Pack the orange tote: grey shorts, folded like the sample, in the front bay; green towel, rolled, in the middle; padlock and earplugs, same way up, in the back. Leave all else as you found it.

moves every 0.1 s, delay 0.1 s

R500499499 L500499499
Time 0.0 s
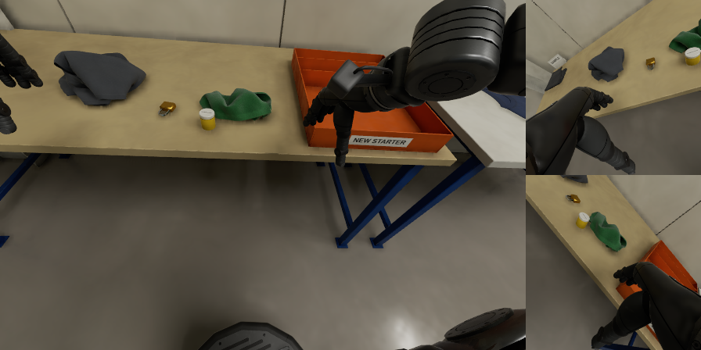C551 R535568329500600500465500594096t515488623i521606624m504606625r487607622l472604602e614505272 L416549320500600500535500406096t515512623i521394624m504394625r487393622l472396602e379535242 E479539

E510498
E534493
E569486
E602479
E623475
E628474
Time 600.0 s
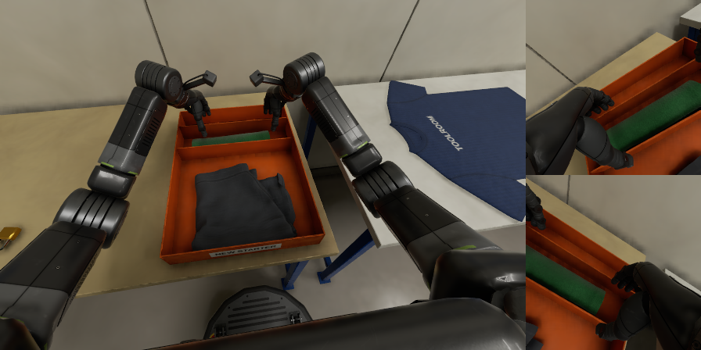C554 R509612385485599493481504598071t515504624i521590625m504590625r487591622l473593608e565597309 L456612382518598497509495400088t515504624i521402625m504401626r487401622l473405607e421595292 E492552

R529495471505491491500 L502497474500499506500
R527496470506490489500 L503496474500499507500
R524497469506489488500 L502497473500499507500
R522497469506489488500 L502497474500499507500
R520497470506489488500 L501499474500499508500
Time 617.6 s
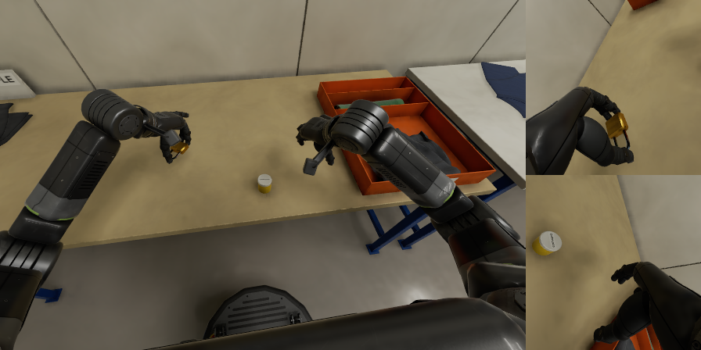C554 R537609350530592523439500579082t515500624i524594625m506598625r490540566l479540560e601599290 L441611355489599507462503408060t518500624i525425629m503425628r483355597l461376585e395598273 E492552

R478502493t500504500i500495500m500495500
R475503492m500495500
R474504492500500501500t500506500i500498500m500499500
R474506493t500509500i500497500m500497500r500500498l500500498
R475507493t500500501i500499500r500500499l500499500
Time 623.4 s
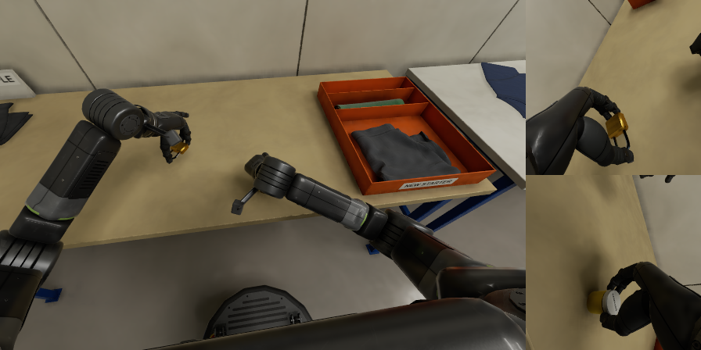C554 R502636343530593523439500579037t515520624i524572625m507573625r490543556l478541552e574614291 L441611355488599507462502408060t518500624i525425629m503425628r483355597l461376585e395598274 E492552

R500486499 L500498500
R500477499 L499497500
R502472500500499500500e497490514 L498496501
R505467501500498500500e500487515 L494497502500503500500
R509466503500497500500 L490498504500506500500
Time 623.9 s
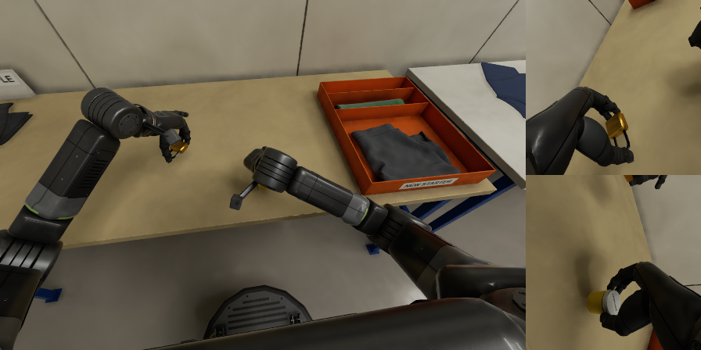C554 R502628343529593523438500579037t515520624i524572625m507573625r490543556l478541551e573612294 L441611355488599507462502408060t518500624i525425629m503425628r483355597l461376585e395597274 E492552

R514467504500495500500 L485497505501509500500
R520471506500493500500 L482498505501513499500
R526474508500491500500 L479498506500515499500
R528477510500490500500 L477498507500516500500
R531482512500490500500 L477498509500516500500
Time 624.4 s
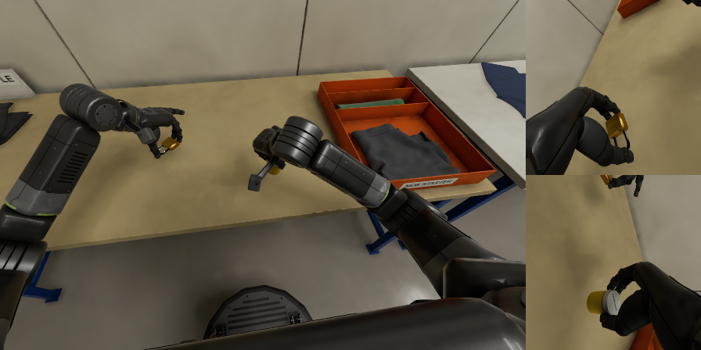C554 R510613346527593526431500572037t515520624i524572625m507573625r490543556l478541551e580605299 L433611358490599509446503416060t518500624i525425629m503425628r483355597l461376585e391594272 E492552

R532487513500490500500 L477498509501516500500
R533492513500490500500 L477498510501514500500
R533494514500490500500 L478499510500513500500
R534495514500490500500t500509499 L480499510500512500500
R534496515500490500500 L481499511500512500500
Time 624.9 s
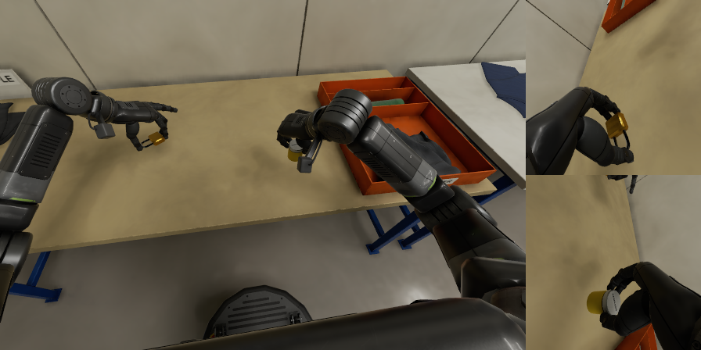C554 R525607353522593530419500559037t515520624i524572625m507573625r490543556l478541551e596598295 L421611364493599512426503433060t518500624i525425629m503425628r483355597l461376585e389589274 E492552

R533497515500491500500t500510498i499496499m500494498 L482499511501511501500
R533497516500492500500l500501499 L482500511500510501500
R533497517500492500500t500511498 L482500510500508501500
R532498517500492500500t500510498m499495499 L484499511500508500500
R530498516500493500500t500508499i500498500 L485499510501507500500
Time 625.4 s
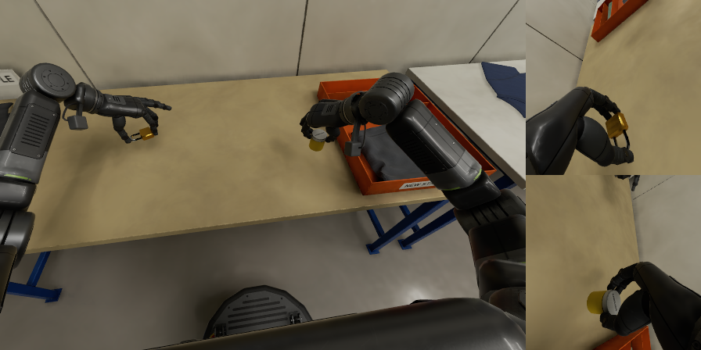C554 R542606361517593533411500545037t515520624i524571625m507573625r490543556l478542551e608591289 L411611370495599513415503448060t518500624i525425629m503425628r483355597l461376585e391584280 E492552

R527498514500494500500m500496499 L488500509500506500500
R522498511500495500500 L490500506500504501500
R516498508501496500500l500500501 L493499504500503501500
R508499503
L499498500
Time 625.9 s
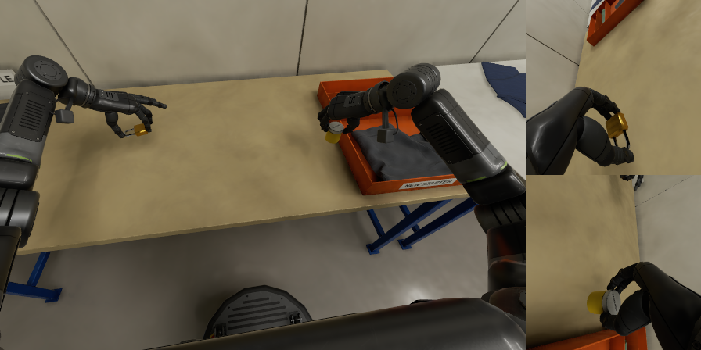C554 R554605368513593535406500535037t515520624i524572625m507573625r490543556l478542551e613587286 L405612374496599513410502456060t518500624i525425629m503425628r483355597l461376585e394578286 E492552

R500499499500500500500
hold
R500499499
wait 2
R500499498 L499498499
hold
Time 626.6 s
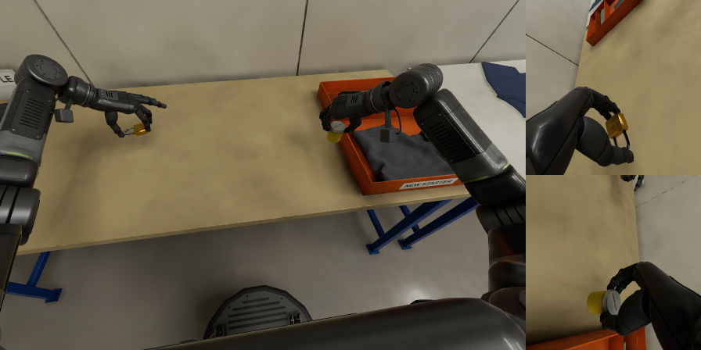C554 R555605368513593535406500535037t515521624i524572625m507573625r490543556l478542551e613587286 L405612375496599513410502457060t518500624i525425629m503425628r483355597l461376585e395578286 E492552

hold
R500499499
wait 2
L500498499 B501498499
B505493495
B510486489
L503498501500500500500 B515479482
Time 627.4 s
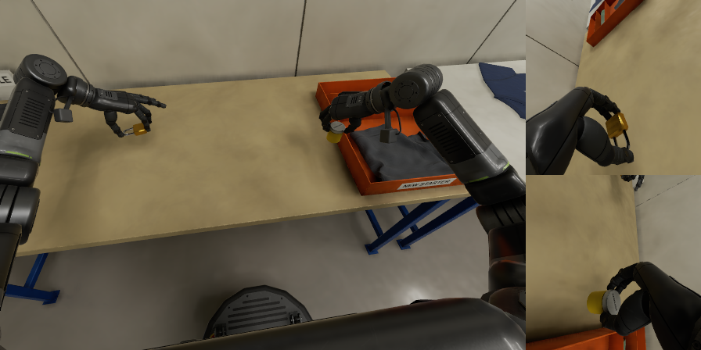C554 R555605369513592536406500535037t515521624i524572625m507573625r490543556l478542551e613587287 L405611375496599514410503457060t518500624i525425629m503425628r483355597l461376585e395578287 E492552

B520472476
B525464471
B529458467
B532453463
B535449459
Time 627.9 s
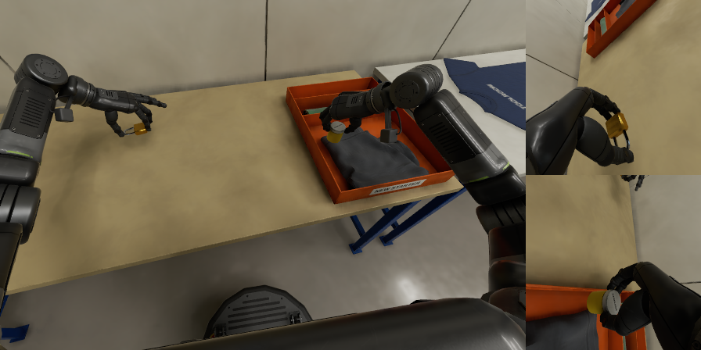C554 R555605368513593535406500535037t515521624i524572625m507573625r490543556l478542551e611587286 L406611375496599513410503457060t518500624i525425629m503425628r483355597l461376585e393578284 E492552

B537445456
B539443454
B540440452
B541439452
B540439452
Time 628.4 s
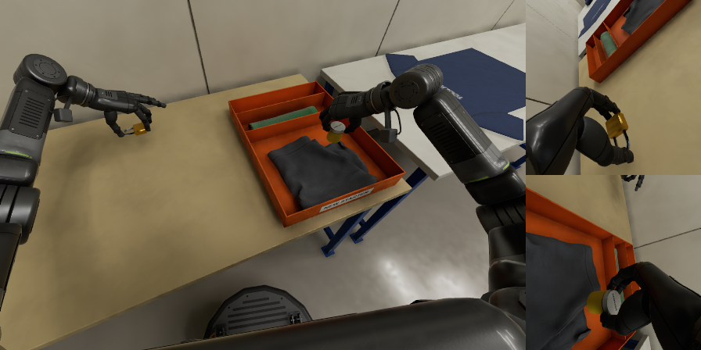C554 R555605368513593535406500535037t515521624i524572625m507573625r490543556l478542551e610587285 L405612375497599513410503457060t518500624i525425629m503425628r483355597l461376585e392578282 E492552

L502498499 B539442453
B538444454
B536447457
B533451461
B530456465
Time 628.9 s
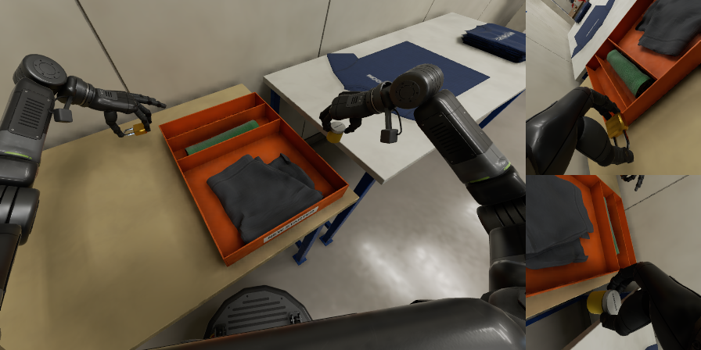C554 R555606368513593535406500535037t515521624i524572625m507573625r490543556l478542551e610587285 L405612374496599513410502457060t518500624i525425629m503425628r483355597l461376585e391578282 E492552

B527462469
B522468474
B518475480
B513482486
B507490492
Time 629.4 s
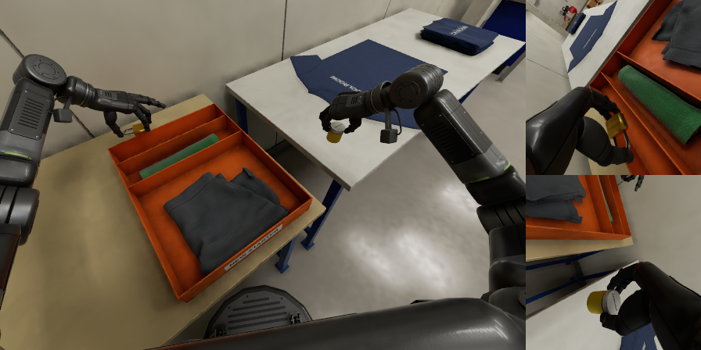C554 R554606368513593535406500535037t515521624i524572625m507573625r490543556l478542551e611587285 L405611374496599513410502457060t518500624i525425629m503425628r483355597l461376585e393578284 E492552

hold
hold
R498498498
hold
hold
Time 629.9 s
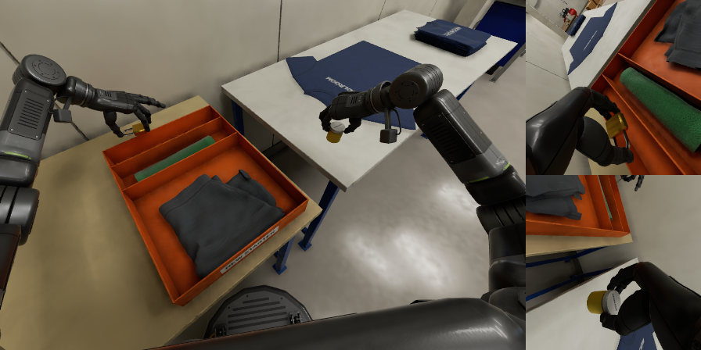C554 R555605368513593536406500535037t515521624i524572625m507573625r490543556l478542551e613587287 L405611375496599514410503457060t518500624i525425629m503425628r483355597l461376585e395578287 E492552

hold
hold
hold
hold
hold
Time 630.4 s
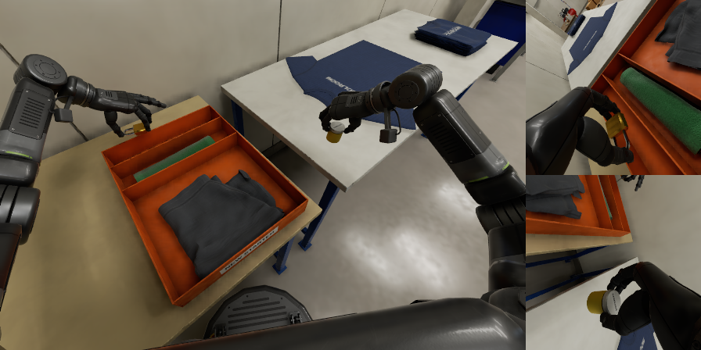C554 R554606368513593535406500535037t515521624i524572625m507573625r490543556l478542551e613587286 L405611375496599513410502457060t518500624i525425629m503425628r483355597l461376585e395578287 E492552

E501499
E514495
E540488
E566480
E577477
E565481
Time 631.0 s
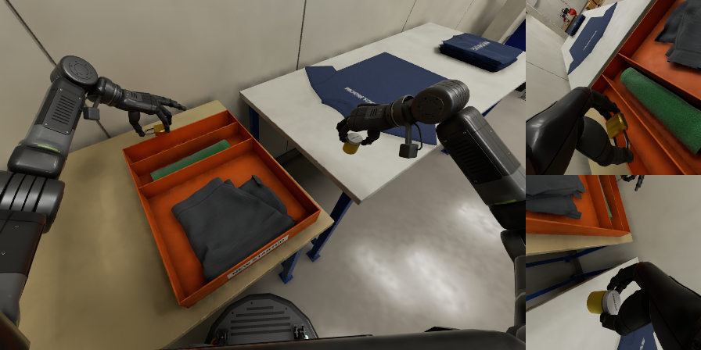C552 R571606360517593533411500546037t515521624i524572625m507573625r490543556l478542551e619588271 L424612385498599514405502468060t518500624i525425629m503425628r483355597l461376585e403578299 E499550

hold
hold
hold
hold
hold
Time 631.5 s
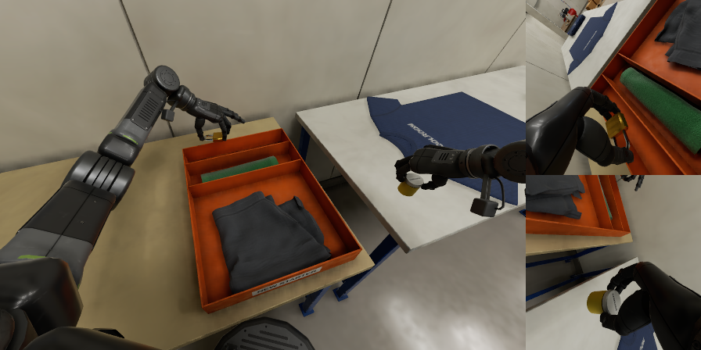C548 R598608340524593529424500565037t515521624i524572625m507573625r490543556l478542551e625589243 L460614397501599514401502490060t518500624i525425629m503425628r483355597l461376585e420580318 E512546

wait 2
L497500499501499498500
L494502500501498496500
L490506501502498493500
L489508502502497492500
L488511502502497491500
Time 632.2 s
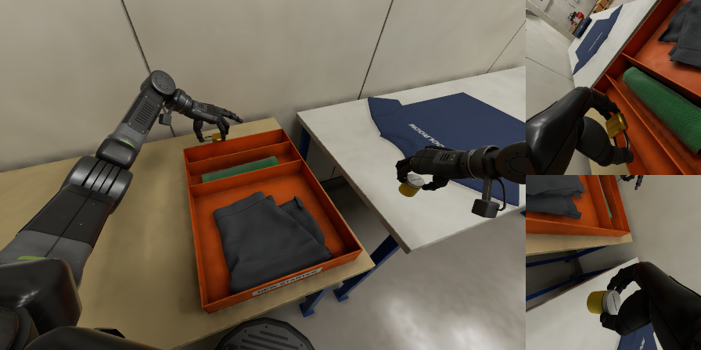C548 R598608340524593529424500565037t515521624i524572625m507573625r490543556l478542551e625589243 L458615398507598516401509488060t518500624i525425629m503425628r483355597l461376585e419581317 E512546

L489512502502497492500
L490514501502498494500
L493515500
L495515500
L497515499
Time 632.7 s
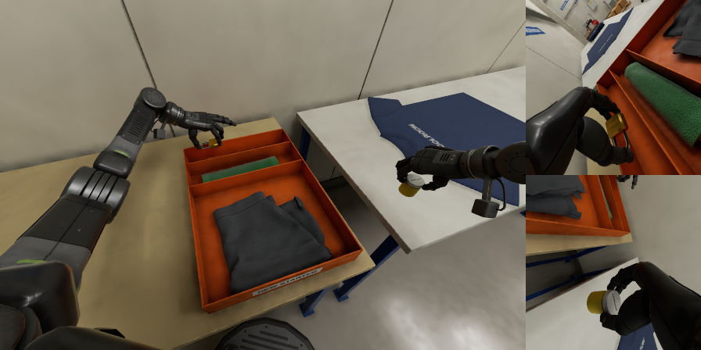C548 R598608340524593529424500565037t515521624i524572625m507573625r490543556l478542551e625589243 L454623399517597519403520485060t518500624i525425629m503425628r483355597l461376585e417586314 E512546

L498515499
L499514499
L500510499
L500507499
hold
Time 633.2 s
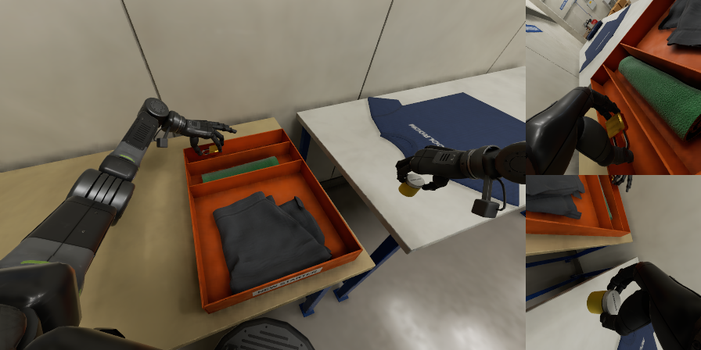C548 R598608340524593529424500565037t515521624i524572625m507573625r490543556l478542551e625589243 L453630399517597518403519485060t518500624i525425629m503425628r483355597l461376585e418588314 E512546

L499500499
hold
L499498499500499499500
hold
L500498499500500500500
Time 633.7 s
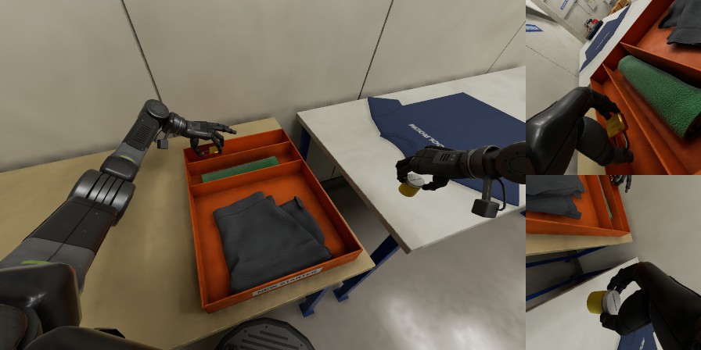C548 R598608340524593529424500565037t515521624i524572625m507573625r490543556l478542551e625589243 L453631399517597518403520484060t518500624i525425629m503425628r483355597l461376585e419588314 E512546

L500499499
L501502498
L500504498
L500505498
L500504499
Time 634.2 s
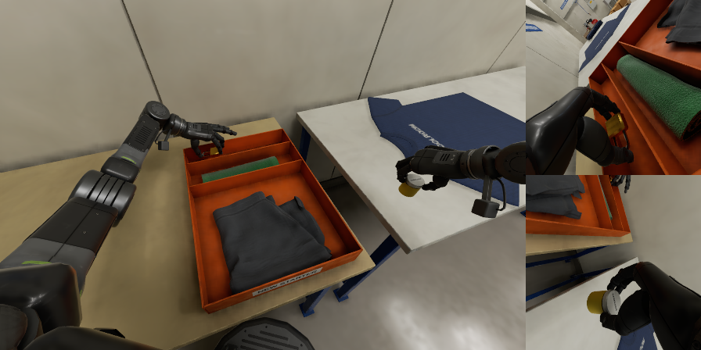C548 R598608340524593529424500565037t515521624i524572625m507573625r490543556l478542551e625589243 L453633399517597518403520484060t518500624i525425629m503425628r483355597l461376585e419588314 E512546

L500504499
L500504499
L500504499
L500505499
L500505499
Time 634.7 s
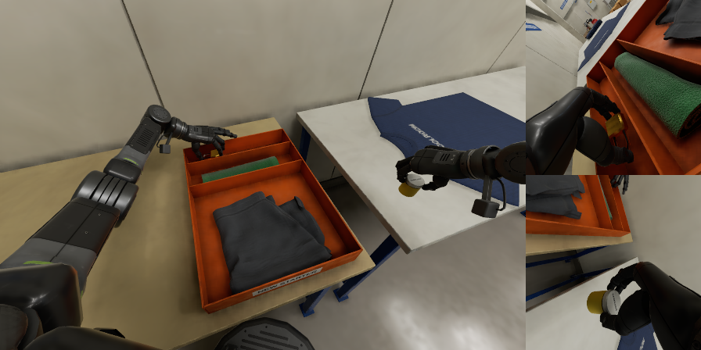C548 R598608340524593529424500565037t515521624i524572625m507573625r490543556l478542551e625589243 L453636399517597518403520484060t518500624i525425629m503425628r483355597l461376585e420589314 E512546

L500504499
L500504499
L499504499
L499504499
L500504499
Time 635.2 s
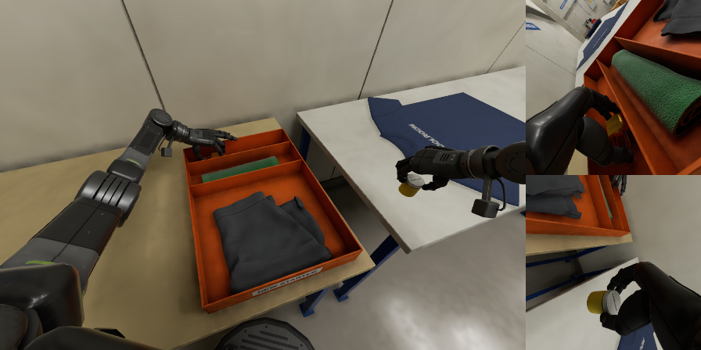C548 R598608340524593529424500565037t515521624i524572625m507573625r490543556l478542551e625589243 L453639399517597518403520485060t518500624i525425629m503425628r483355597l461376585e421589314 E512546

L500504499
L500503499
L500502499
L500501499
L500501499
